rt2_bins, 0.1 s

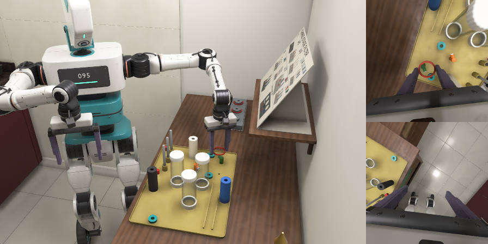R 508 -15 252, 0 0 -100, 0 -100 0, 128. L 340 543 88, 0 0 -100, 10 -99 0, 58. Base. Camera 1506 185 985, -84 14 -53, 18 98 -1

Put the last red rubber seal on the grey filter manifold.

0 128 128 128 128 128 128 0 128 128 128 128 128 128 164 128 128 128
